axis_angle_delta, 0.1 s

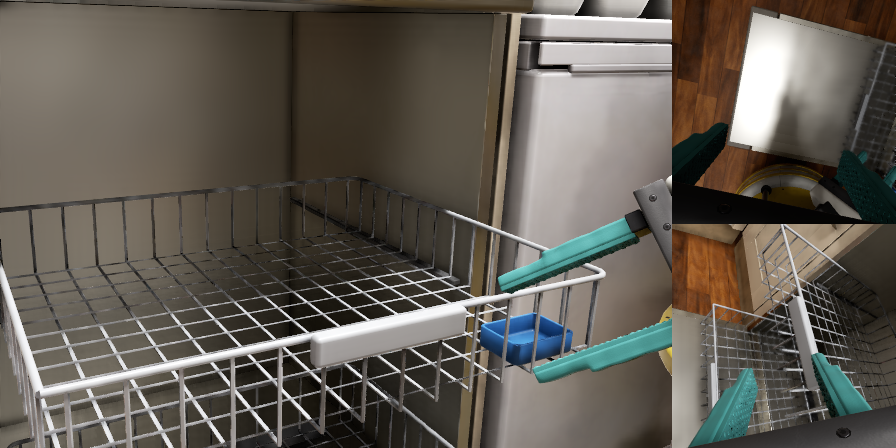R 593 -46 428, 58 -63 -52, 0 -64 77, 56. L 665 169 633, 0 0 -100, 0 -100 0, 110. Camera 952 289 631, -48 -83 -27, -87 49 3

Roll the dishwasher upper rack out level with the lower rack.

right position: -0.3 1.0 -0.1; rotation: -0.14 0.71 -0.69 0.1
left position: 0.0 0.0 0.0; rotation: 0.65 -0.75 0.10 0.1
